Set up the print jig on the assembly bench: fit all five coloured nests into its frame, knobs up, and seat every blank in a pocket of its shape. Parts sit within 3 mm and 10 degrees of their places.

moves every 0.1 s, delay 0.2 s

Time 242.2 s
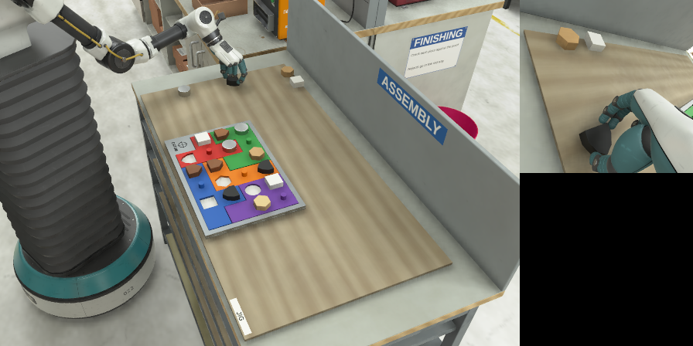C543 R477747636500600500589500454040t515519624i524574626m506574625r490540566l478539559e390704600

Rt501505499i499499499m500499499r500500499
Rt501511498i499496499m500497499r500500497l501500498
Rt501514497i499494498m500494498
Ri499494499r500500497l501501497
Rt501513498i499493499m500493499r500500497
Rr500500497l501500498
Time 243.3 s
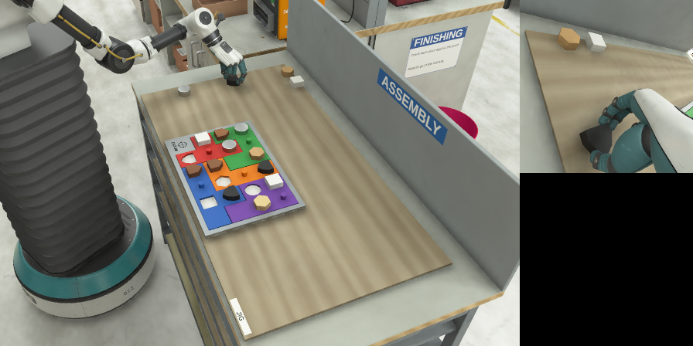C543 R478748636500600500589500455036t515521624i524572625m506572625r490540560l479540554e390704600

R499480500
R499475500
R499474500r500501499l500501499
R499477500
R499482500
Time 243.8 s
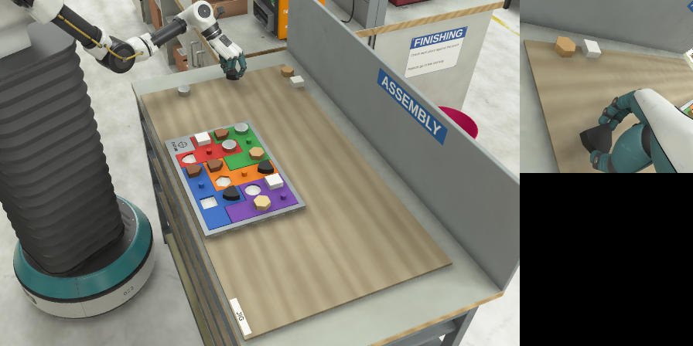C543 R477740636500600500589500455036t515521624i524572625m506572625r490541557l478541552e390704600

R499489499t500513497r499501499
hold
hold
hold
B497498497
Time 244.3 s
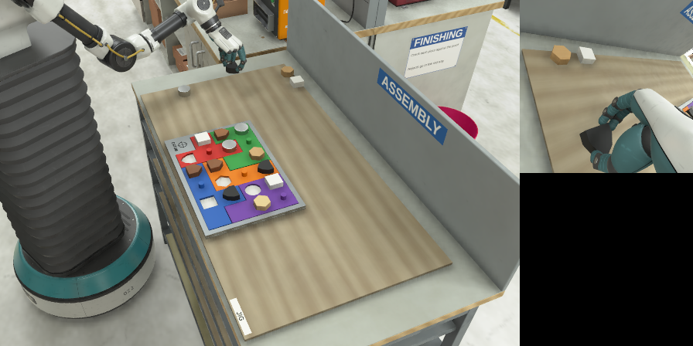C543 R477735636500600500589500455036t514521624i524572625m506572625r490542556l478542551e391703600

B490494487
B480488475
B471483464
B465479457
B463479455
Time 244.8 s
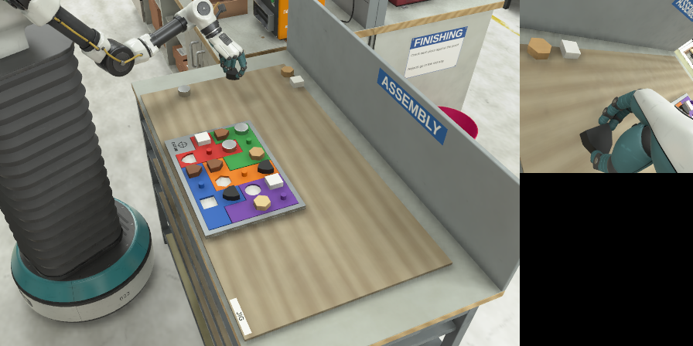C543 R478735623500600500587500450036t514521624i524572625m506572625r490542556l478542551e390703593

B467481459
B473485467
B484490479
hold
hold
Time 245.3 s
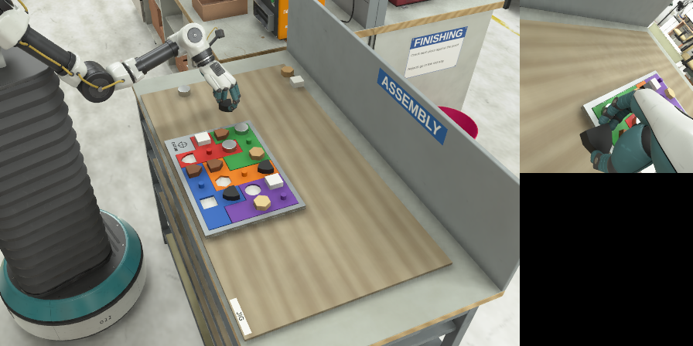C543 R474734578500600501579500439036t514521624i524572625m506572625r490542556l478542551e384703563

hold
hold
hold
hold
hold
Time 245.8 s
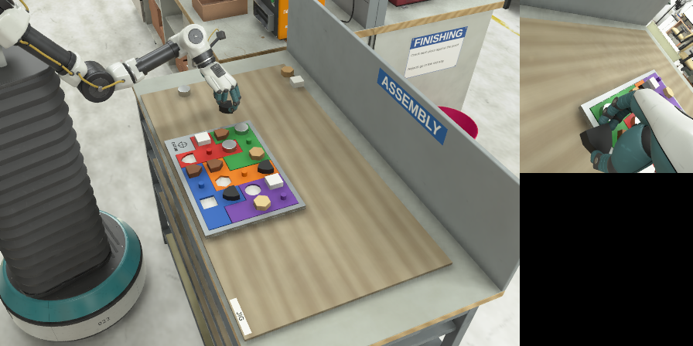C543 R475735579500600500579500438036t514521624i524572625m506572625r490542556l478542551e383703561

hold
hold
R496498495500499500500
R491498486500498500500
R484498471500496500500
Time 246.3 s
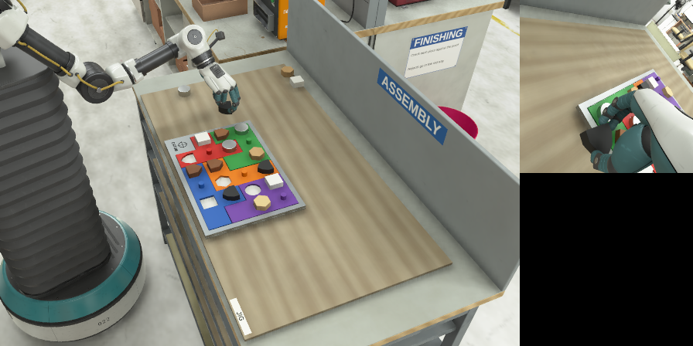C543 R475735578500600500579500438036t514521624i524572625m506572625r490542556l478542551e383703560

R477498459500495500500
R471499447500493500500
R468499441500492499500
R467498438500491500500
R467498440500492500500
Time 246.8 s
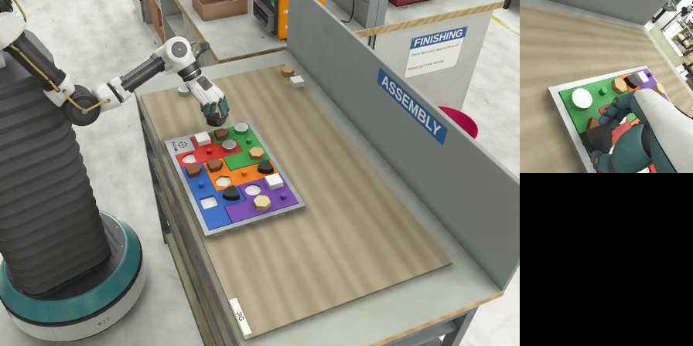C543 R465735560500600500584500445036t514521624i524572625m506572625r490542556l478542551e376710543

R471500447499492500500
R475504458499494500500
R484510473500496500500
R490515485500498501500
R497514495
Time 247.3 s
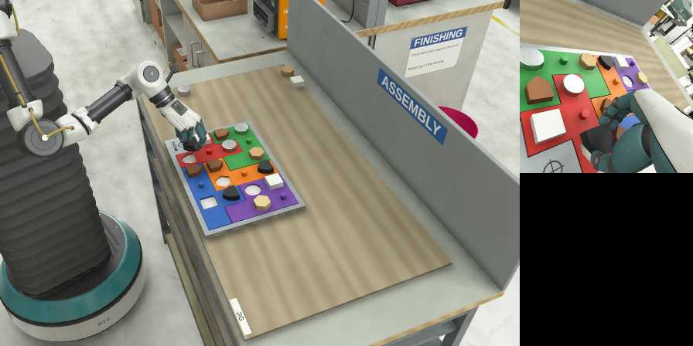C543 R451736533501600500590499456036t514521624i524572625m506572625r490542556l478542551e366703497

R499510500
hold
Rt502513498m500493498r500501500
hold
R500499500
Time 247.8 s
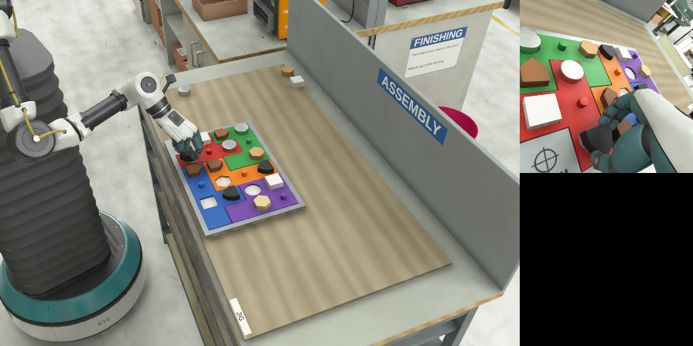C543 R450742531500600500590500457036t514521624i524572625m506572625r490542556l478542551e363700491

hold
hold
R500499501
R500500501500499499500
R500500501501499499500
R500500501
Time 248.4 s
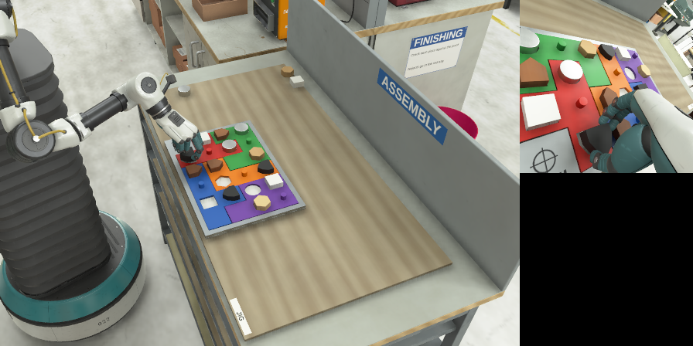C543 R450742530500600500590499457036t515521624i524572625m506572625r490543556l478542551e363700491

R500500501
R499502501
R499503501
R499504501
R500504501
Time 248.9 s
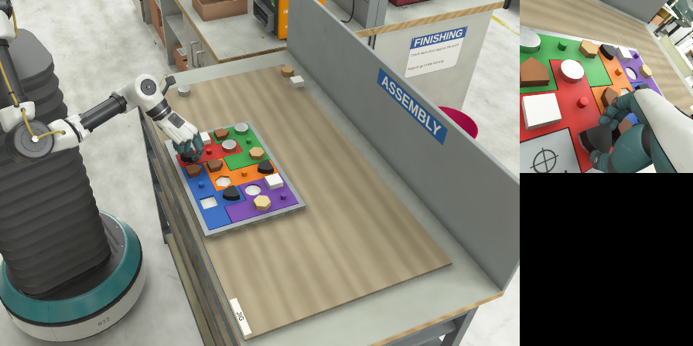C543 R450743530501600501591499458036t515521624i524572625m506572625r490543556l478542551e363699490

hold
Rt500513497i500494499
hold
hold
hold
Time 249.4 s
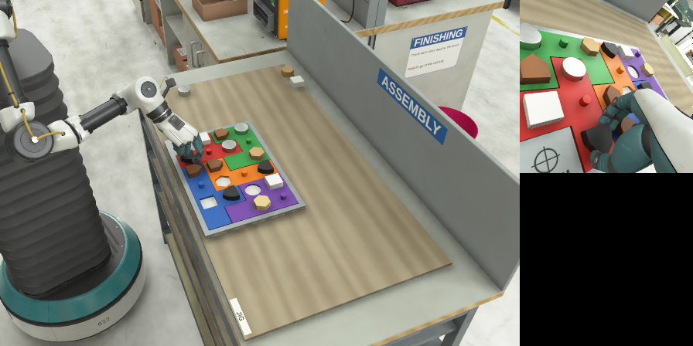C543 R450745530501600501591499458035t515521624i524572625m506572625r490543556l478542551e362701492

hold
R500499502
hold
R500499502
hold
hold
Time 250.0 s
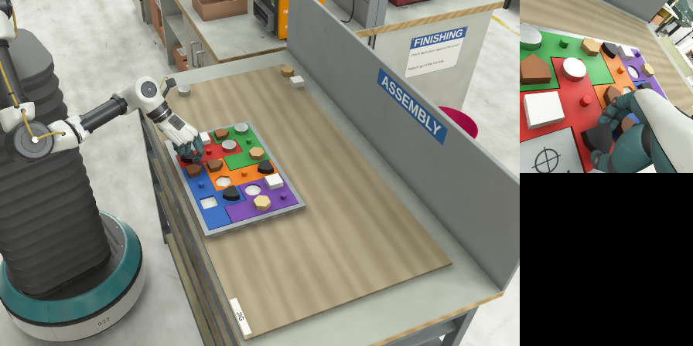C543 R450745531501600501591499458035t515521624i525571625m506572625r490543556l478542551e362701492

Rt500506499i499497499m500496499
Rt501500500i500499500m500499500
Rt500498500i500502500m500502500
Rt500496500i500505500m500505500
hold
Ri500504500
Rr500499502l500500503
Ri499501500r500498506l501498505
R500497501i499500500r500499504l501497506
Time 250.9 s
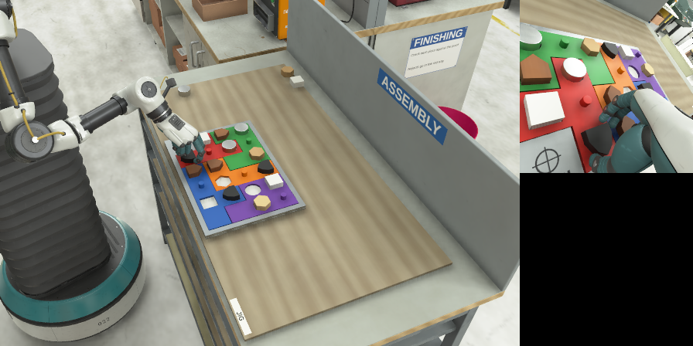C543 R450745531501600501591499458045t515517624i525576625m506577625r490543556l478542551e362701492

R500492502r500497504l501498504
R499485504500499500500r500498504
R499479509500496500500l500500502
R497479520499490500500t500497500i500503500m500503500
R495485536499482500500r500501501
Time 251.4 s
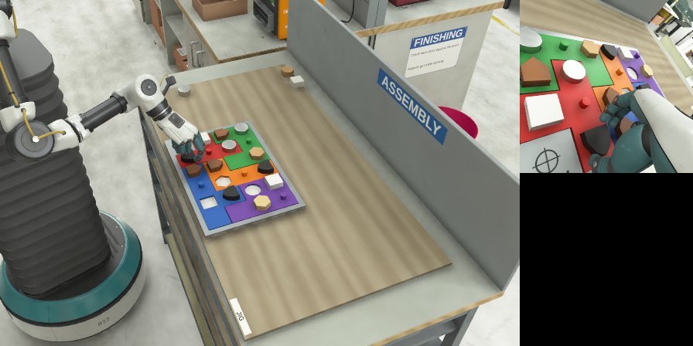C543 R450742531501600501591499458046t515516624i524577625m506577625r490539563l479539558e363700491

R492491551500474500500i500502500r500501501l501500501
R490496563500468500500r500501501
R489498570500465500500
R489499572500463500500r500500501
R489499573500462500500
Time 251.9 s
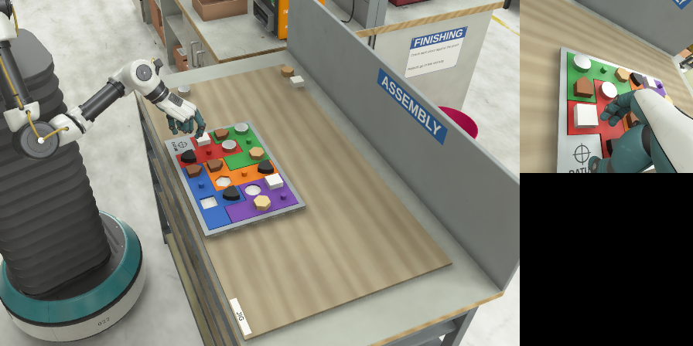C543 R447736550501600501600499491051t515514624i524580625m506580625r490540565l479539559e361708503

R489499572500463500500
R489499572500463500500
R489499570499463500500
R489500570500463500500
R489502568500464500500
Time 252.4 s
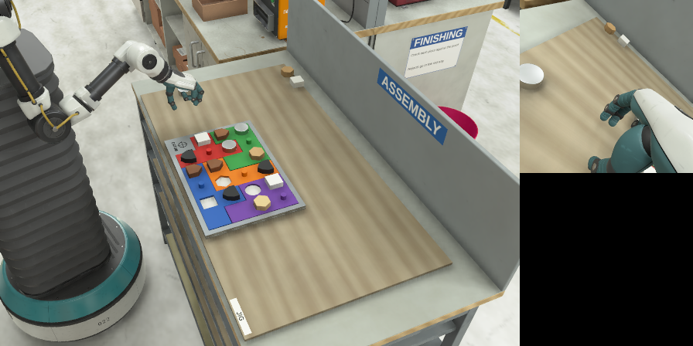C543 R442736585500600501586500551051t515514624i524580625m506580625r490540566l479539560e357717535

R490506560500468500500
R492511548500475500500
R494513531500484500500
R496511515501491499500
R498506505
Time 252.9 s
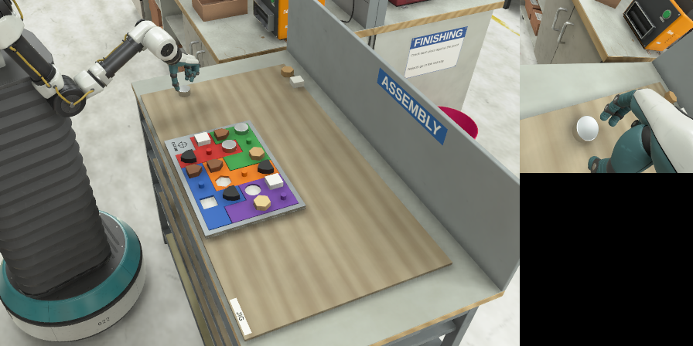C543 R438739616500600499545501589051t515514624i524580625m506580625r490540566l479539560e362713560

hold
hold
hold
hold
hold
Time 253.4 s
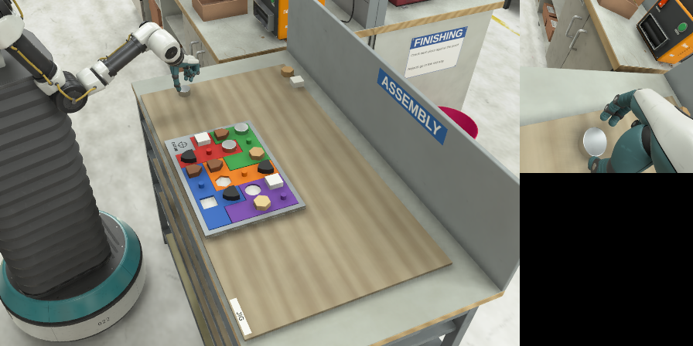C543 R437743620500600500538500593051t515514624i524580625m506580625r490540566l479539560e362712562

R498498499
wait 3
R499501500
R499504500
R499508500
R499510500t500505500i500495500m500495500
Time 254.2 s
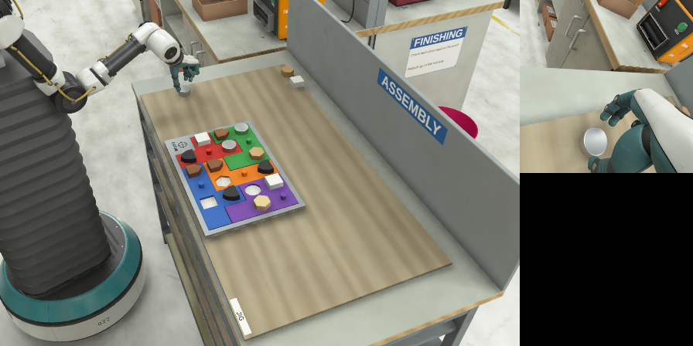C543 R437743620500600500538499592051t515514624i524580625m506580625r490540566l479539560e361713562

R499509500
R498506500t500505500i500495500m500495500
R499503500t500504500i500495500m500495500
Rt500504500i500495500m500495500
Rt500504500i500495500m500495500
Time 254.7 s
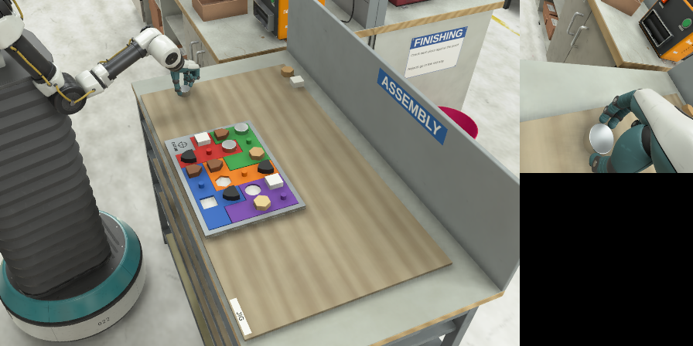C543 R437747620500600500538500593042t515518624i524575625m506575625r490540566l479539560e361713561

Rt500501500i500499500m500499500
Rt501507499i499497499m500498499r500500499l500500499
Rt501512498i499495499m500496498r500500497l500500497
Rt501514497i499494499m500494498
Rt501514497i499493499m500493498r500500497l501500497
Ri499492498r500500497l501501498
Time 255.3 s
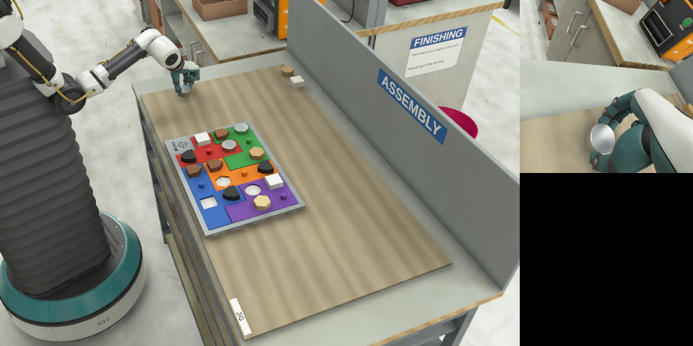C543 R437748620500600500538500592036t515520624i524571625m506572625r490540565l479539559e361713561

Rl501501498
Rr500500497l500500498
R498496501
R498492501i499493499r500501497l500500498
R499484500
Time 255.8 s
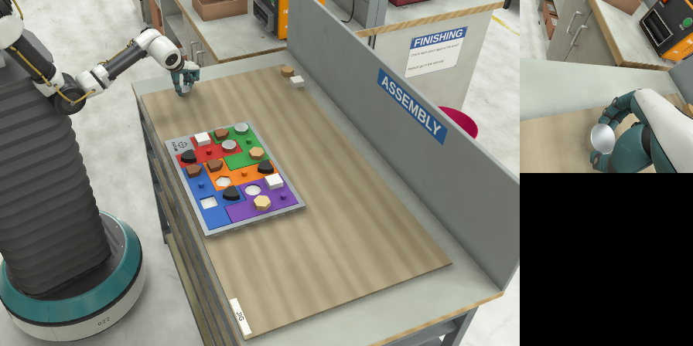C543 R437748620500600500538500592035t515521624i524571625m506571625r490540561l479540555e361713561

R500476499
R503472493499503500500r500501498l500501498
R507473484499506500500
R513480471500511501500
R520488458500516501500r499502499l500501499
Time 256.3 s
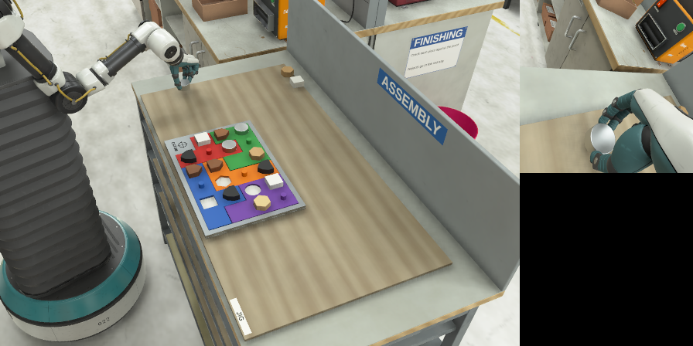C543 R437740619500600500539500592035t515521624i524571625m506571625r490541557l479540552e362713561

R525495448500520500500
R528497442500521499500
R529498440500522499500
R529498440500523500500
R528499440500523500500
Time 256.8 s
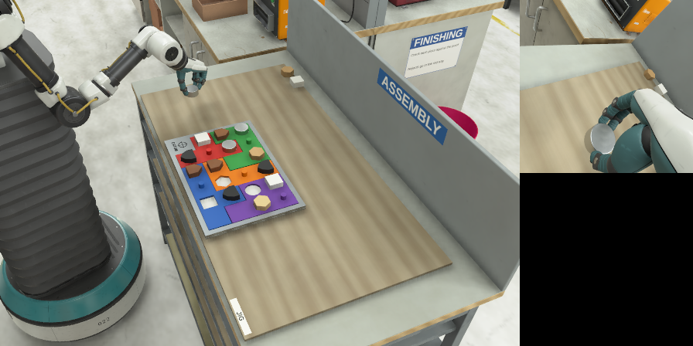C543 R448735598500600500563500578035t515521624i524571625m506571625r490543556l478542551e369714543

R529498440499523500500
R529498440499523500500
R529499441500523500500
R529499441500523499500
R530499440499523499500
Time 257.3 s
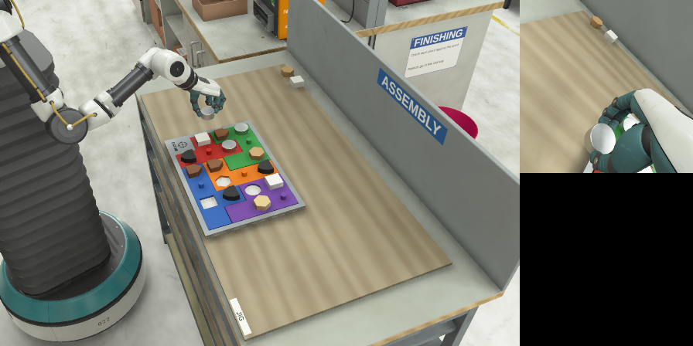C543 R463735567500600500588500548035t515521624i524571625m506571625r490543556l478542551e376707515

R529498441499522499500
R529498440500523500500
R529498440500523500500
R529498441500523500500
R529498442499522499500t500514497
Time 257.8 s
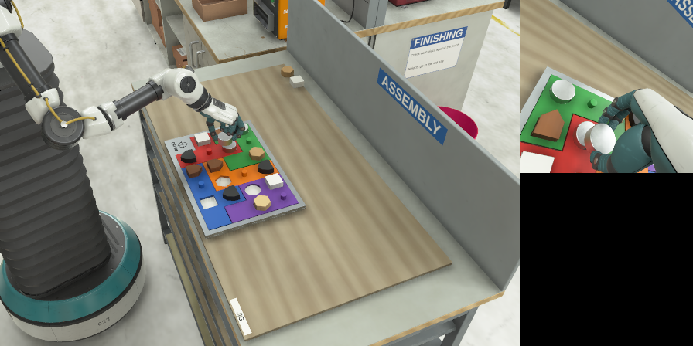C543 R478735537500600500599500511035t515521624i524571625m506571625r490543556l478542551e382694497

R529498442499522499500
R525500448499520499500
R520504457499517500500
R513510471499512500500
R507514485
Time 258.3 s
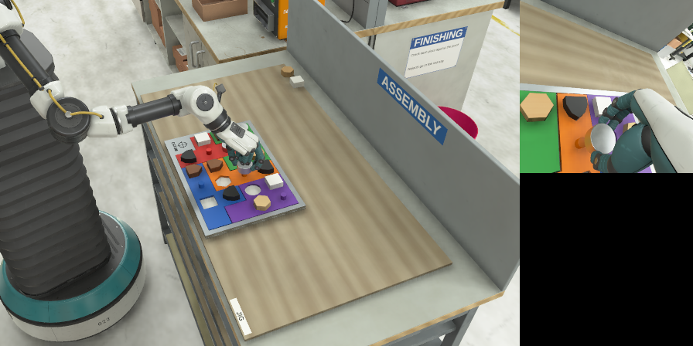C543 R492735508500600500596500473035t514521624i524571625m506571625r490543556l478542551e389687496

R502515495500503499500
R500511499
R499506501
hold
hold
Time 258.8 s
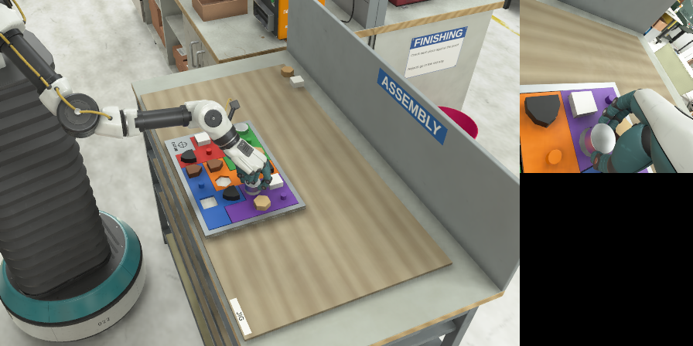C543 R497742499500600500592500462035t514521624i524571625m506571625r490543556l478542551e392688502

hold
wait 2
R499499501501500499500
R499500501502500499500
R498500501502500499500
hold
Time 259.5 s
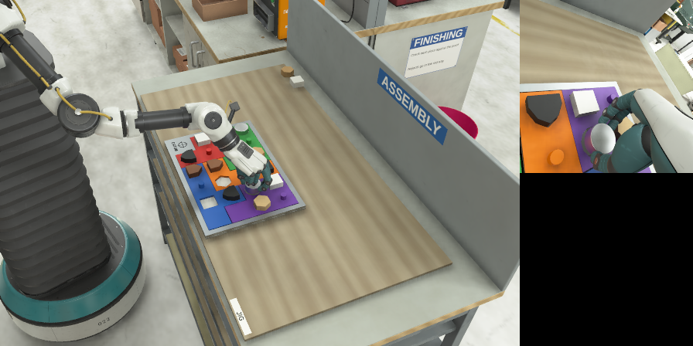C543 R497743500501600501592499462035t514521624i524571625m506571625r490543556l478542551e392689502

R499499501501500500500
R499501501
R499503501
R498504501
R499502501
